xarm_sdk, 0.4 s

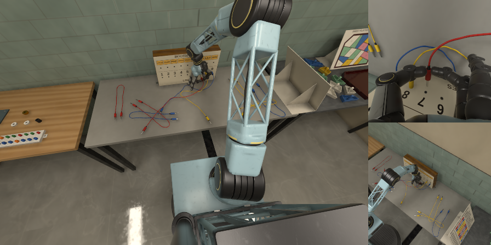R 795 -62 84, 8 -29 -95, -11 95 -30, 7, tips 0 -18 157, 30 98 175, 0 12 161, -30 103 173. Base. Camera 9 193 781, 52 -8 -85, -14 -99 0
arm.set_servo_cartesian([794.7, -62.2, 83.8, -162.7, 2.4, -172.8])
arm.set_gripper_position(39)
arm.move_thumb(0.0, -18.2, 156.6)
arm.move_index(30.3, 98.1, 175.3)
arm.move_middle(0.0, 12.2, 160.6)
arm.move_ring(-30.3, 103.3, 173.2)
base.move(0.0, 0.0, 0.0)

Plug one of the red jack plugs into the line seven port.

arm.set_servo_cartesian([805.3, -63.8, 81.0, -162.1, 3.1, -172.3])
arm.set_gripper_position(0)
arm.move_thumb(0.0, -6.2, 150.4)
arm.move_index(30.3, 97.8, 175.4)
arm.move_middle(0.0, -9.7, 146.5)
arm.move_ring(-30.3, 109.2, 169.0)
